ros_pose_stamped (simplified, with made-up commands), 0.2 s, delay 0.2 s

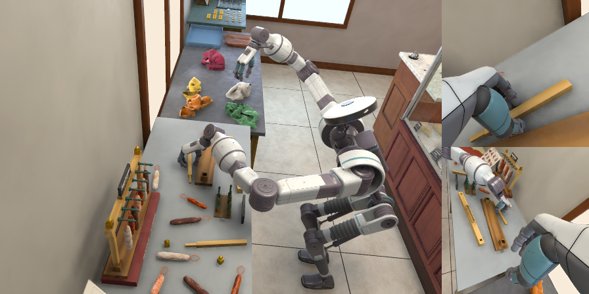R 657 -454 345, 0 0 -100, 70 72 0, 37, tips 22 29 153, 30 87 155, 6 86 154. L 910 0 27, 0 -1 -100, -99 -15 0, 31, tips 21 -32 154, 30 -84 155, 6 -84 154. Base. Camera 758 1468 1332, 0 -78 -62, -100 -6 8
right_pose: {position: {x: 0.6571, y: -0.4543, z: 0.3445}, orientation: {x: -0.375, y: -0.927, z: 0.000, w: 0.001}}
right_gripper: {position: 0.0368}
right_thumb: {thumb_x: 0.0216, thumb_y: 0.0293, thumb_z: 0.1534}
right_index: {index_x: 0.0304, index_y: 0.0869, index_z: 0.1551}
right_middle: {middle_x: 0.0056, middle_y: 0.0862, middle_z: 0.1542}
left_pose: {position: {x: 0.9097, y: 0.0003, z: 0.0270}, orientation: {x: 0.757, y: -0.653, z: 0.003, w: 0.002}}
left_gripper: {position: 0.0312}
left_thumb: {thumb_x: 0.0214, thumb_y: -0.0323, thumb_z: 0.1537}
left_index: {index_x: 0.0297, index_y: -0.0837, index_z: 0.1547}
left_middle: {middle_x: 0.0058, middle_y: -0.0840, middle_z: 0.1543}
base: {forward: 0.0000, left: 0.0000, turn_left: 0.000}

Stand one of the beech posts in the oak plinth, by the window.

right_pose: {position: {x: 0.6570, y: -0.4542, z: 0.3446}, orientation: {x: -0.375, y: -0.927, z: 0.000, w: 0.001}}
right_thumb: {thumb_x: 0.0218, thumb_y: 0.0294, thumb_z: 0.1534}
right_index: {index_x: 0.0303, index_y: 0.0869, index_z: 0.1551}
right_middle: {middle_x: 0.0057, middle_y: 0.0862, middle_z: 0.1542}
left_pose: {position: {x: 0.9095, y: 0.0004, z: 0.0268}, orientation: {x: 0.757, y: -0.653, z: 0.004, w: 0.002}}
left_gripper: {position: 0.0196}
left_thumb: {thumb_x: 0.0214, thumb_y: -0.0393, thumb_z: 0.1527}
left_index: {index_x: 0.0297, index_y: -0.0787, index_z: 0.1547}
left_middle: {middle_x: 0.0058, middle_y: -0.0790, middle_z: 0.1543}
base: {forward: 0.0001, left: 0.0002, turn_left: 0.000}
